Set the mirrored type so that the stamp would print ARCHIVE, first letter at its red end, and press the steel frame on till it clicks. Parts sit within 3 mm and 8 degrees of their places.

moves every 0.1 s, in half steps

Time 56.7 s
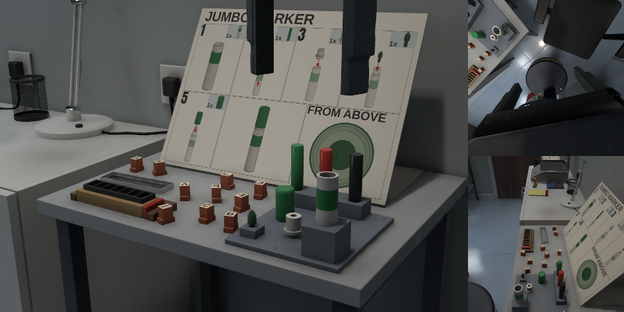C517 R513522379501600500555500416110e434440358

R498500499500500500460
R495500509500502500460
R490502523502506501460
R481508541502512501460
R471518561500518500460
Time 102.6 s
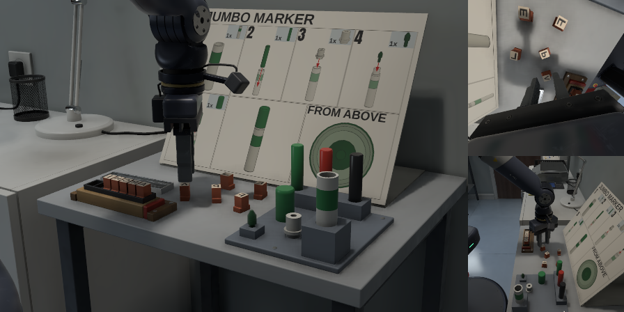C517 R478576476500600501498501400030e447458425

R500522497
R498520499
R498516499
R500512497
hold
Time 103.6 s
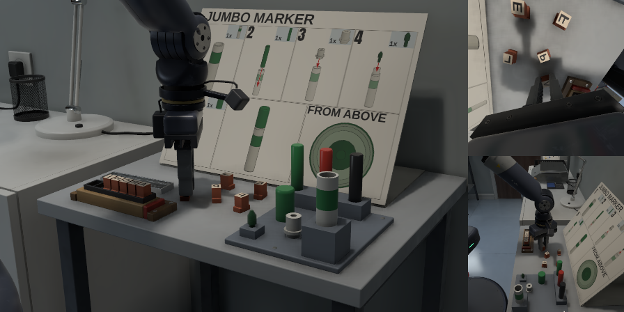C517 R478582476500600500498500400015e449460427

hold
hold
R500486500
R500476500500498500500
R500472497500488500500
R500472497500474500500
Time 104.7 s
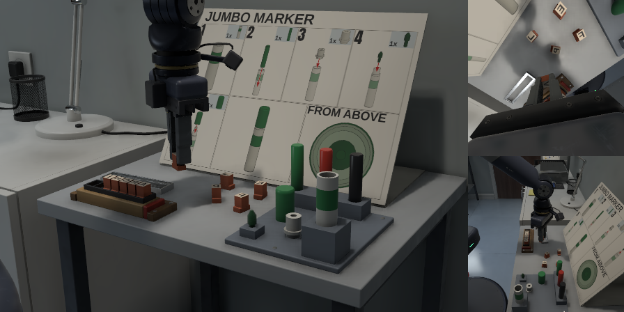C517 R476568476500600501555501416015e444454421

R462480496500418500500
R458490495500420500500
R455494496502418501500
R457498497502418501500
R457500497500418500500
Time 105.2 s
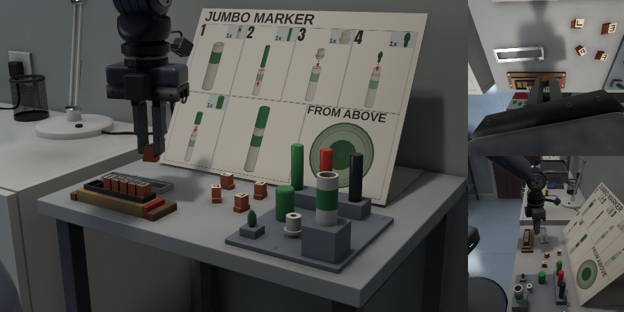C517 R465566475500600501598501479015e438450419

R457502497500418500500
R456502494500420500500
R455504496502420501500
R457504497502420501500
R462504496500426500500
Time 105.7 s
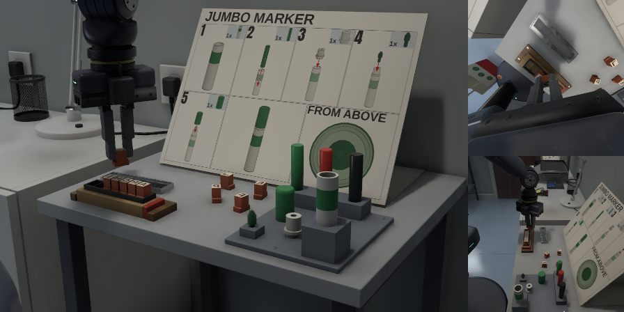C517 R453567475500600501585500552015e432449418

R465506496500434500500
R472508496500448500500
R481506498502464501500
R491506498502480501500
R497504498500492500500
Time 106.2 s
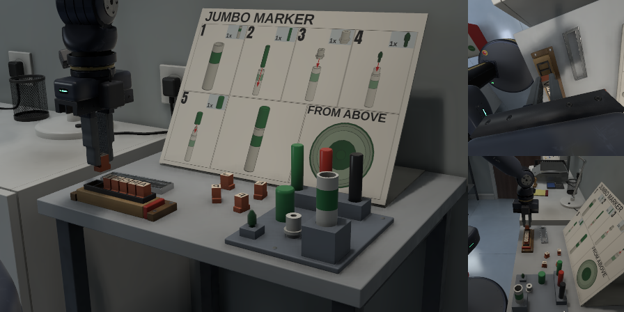C517 R446569475500600501556499583015e430449419

R500502497
hold
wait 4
R500500497500498500500
hold
hold
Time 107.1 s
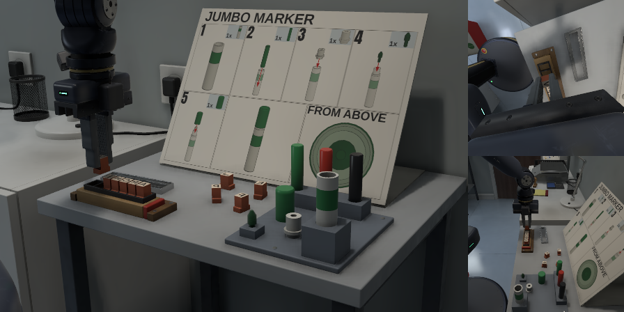C517 R446569474500600500555500584015e430449419

R501498498
R501500498
R501508498
R498518499
R498520499
R501518498
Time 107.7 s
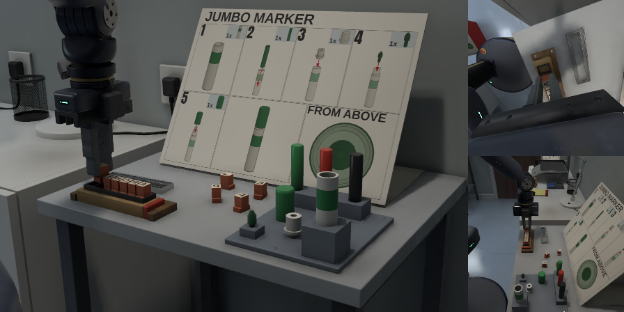C517 R446573475500600500555500583015e430450421

R501514498
R501512498
R500512497
R500512497
hold
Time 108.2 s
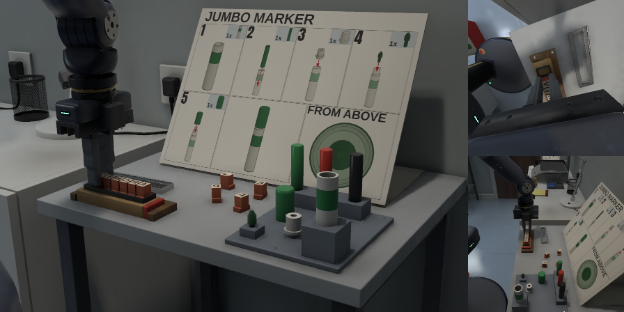C517 R446577475500600500555500583015e431452424

hold
R501500498500500500515
hold
hold
hold
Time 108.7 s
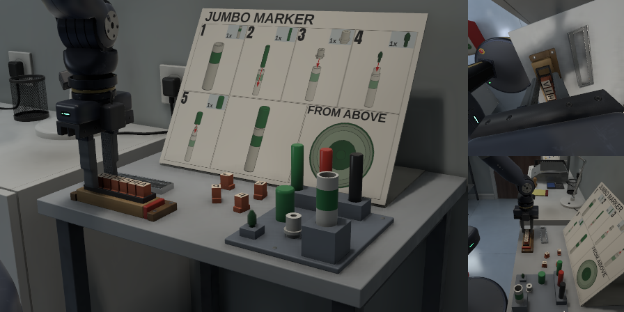C517 R446577475500600500555500583030e431452424

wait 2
R500484497
R504470498
R521460499
R544464499500498500500
R573476501500494500500
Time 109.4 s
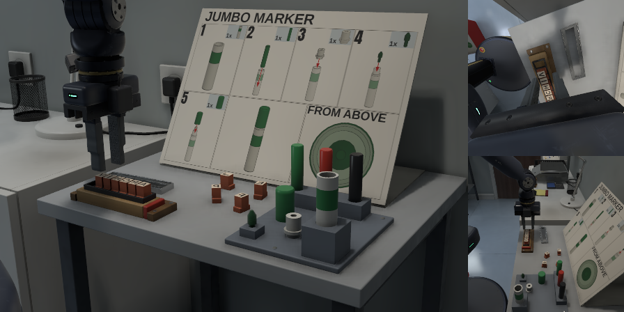C517 R451570475500600501555500584030e432450419

R598492500500494500500
R616502501500492500500
R621504500500492500500
R621506500500492500500
R618508500500492500500
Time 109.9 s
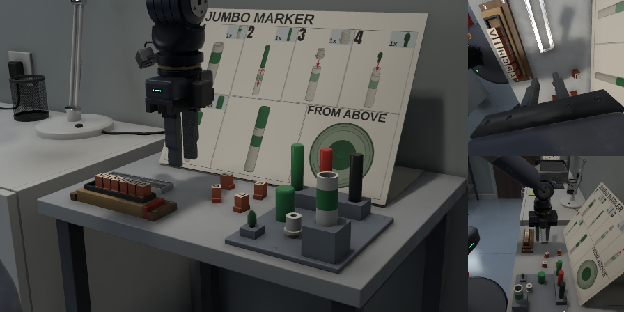C517 R478569475499600500549500587030e447455422

R611510500501492498500
R598512500501492498500
R578516500501494498500
R556518500
R528516499501498498500
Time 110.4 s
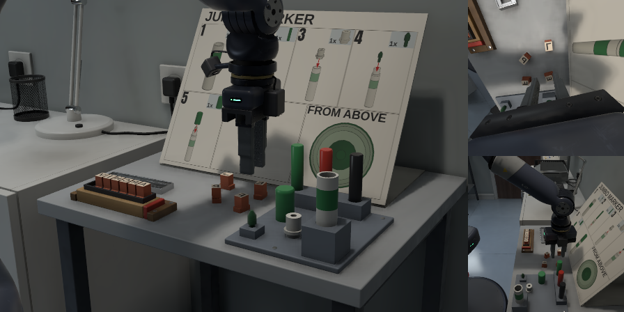C517 R505574476499600501543500590030e460465425

R510512497
R501506498
hold
hold
hold
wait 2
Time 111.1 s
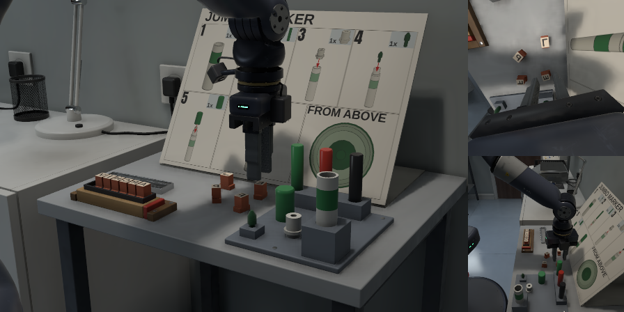C517 R506575476500600501543499590030e461466425

R500508497
R497516498
R497520498
R498518499
R501516498
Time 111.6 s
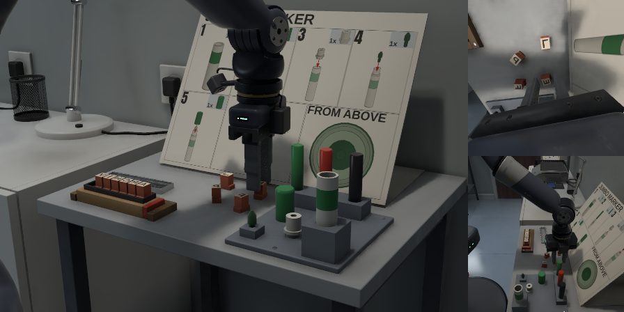C517 R506580476500600501543499590030e462468426

R500512497
hold
hold
R500498500500500500478
hold
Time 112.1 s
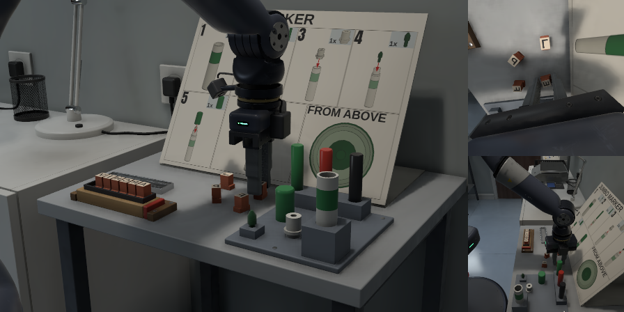C517 R506581476500600501543499590024e463469427

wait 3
R500498497
hold
hold
R500486497
R497472498
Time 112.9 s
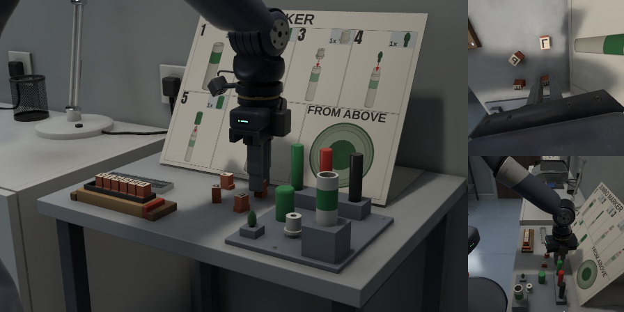C517 R506580476500600501543499590015e463468427

R491456498500502500500
R478448499
R450452499500504500500
R420466499500506500500
R399478500500506500500
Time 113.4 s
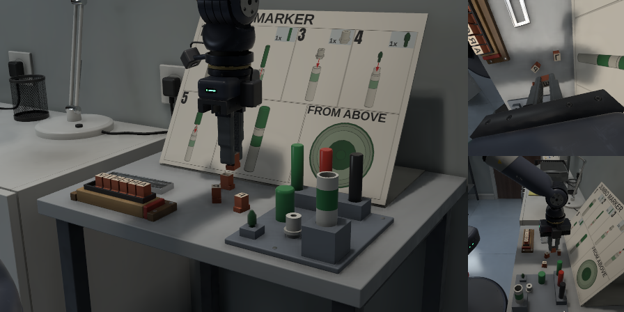C517 R493569476500600501546499589015e454460423

R394486499500506500500
R392492500499506502500
R392494500499506502500
R393496501500508500500
R393498498500508500500
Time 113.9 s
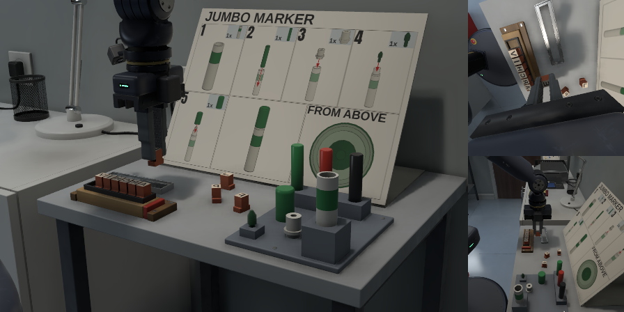C517 R466568477500600500551500586015e439452421

R400500499500506503500
R412500500500504503500
R430500499500504500500
R446504498500504500500
R468506498
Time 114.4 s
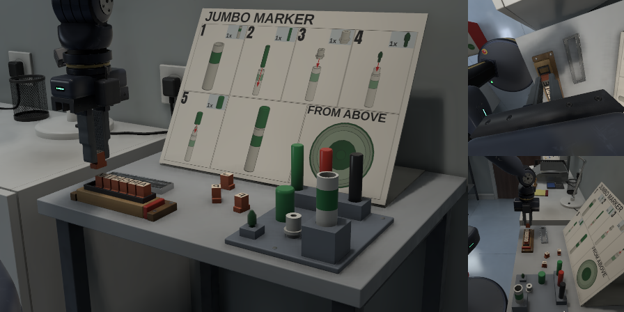C517 R444569477500600500555500583015e429449420

R486506499
R496504499
hold
hold
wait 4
R501508498
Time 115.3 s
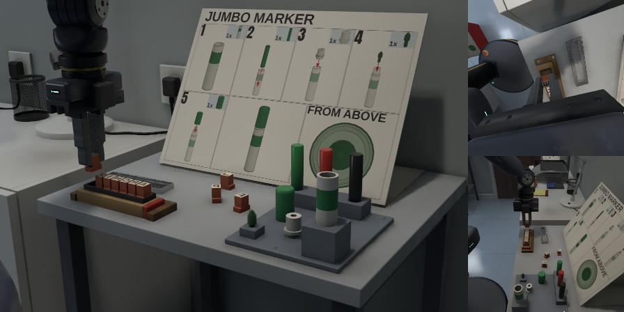C517 R443570477500600500555500583015e428450420

R502518497
R501522496
R500518497
R500514497
R501512498
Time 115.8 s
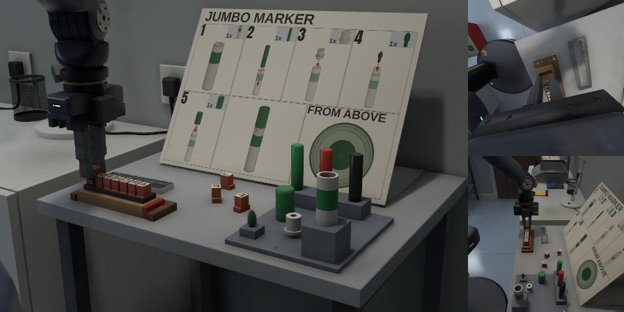C517 R443574477500600500555500583015e429452423

R501512498
R501510498
R500506497
hold
hold
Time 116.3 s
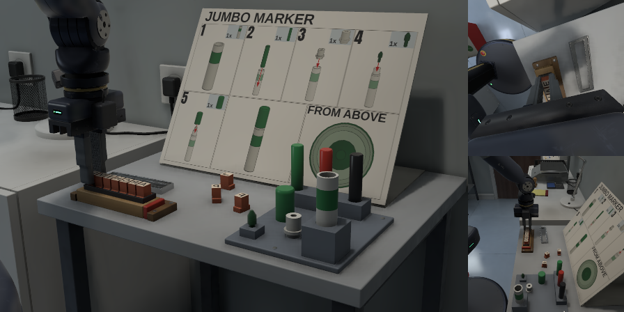C517 R443577477500600500555500583015e430453425

R501500498500500500515
hold
hold
R500498497
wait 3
R501484498500500500520
